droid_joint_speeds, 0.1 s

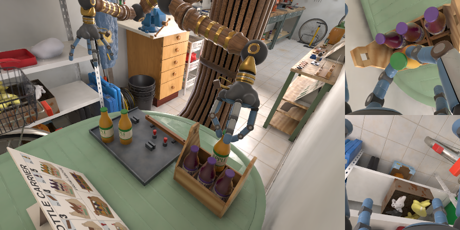R joints 57 46 -73 97 47 -102 39, 695 -332 942, 8 6 -100, 98 -21 7, 195, tips 0 -110 179, 109 0 179, 0 109 179, -109 0 179. L joints -31 73 116 126 -26 -72 9, 567 536 963, 50 28 -82, 49 -87 0, 23, tips 0 21 178, 116 0 177, 1 -21 178, -116 0 177. Torso joints 454. Base. Camera 1031 762 1384, -54 -59 -60, -78 62 10

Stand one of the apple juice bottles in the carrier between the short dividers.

[0.00, 0.00, 0.00, 0.00, 0.00, 0.00, 0.00, 0.00, 0.000, 0.000, 0.000, 0.000, 0.000, 0.000, 0.000, 0.000, 0.000, 0.000, 0.000, 0.000, -0.02, -0.15, 0.16, -0.09, 0.32, 0.06, -0.05, 0.96, 0.000, 0.000, 0.000, 0.000, 0.000, 0.000, 0.000, 0.000, 0.000, 0.000, 0.000, 0.000, 0.000, 0.000, 0.000, 0.00]
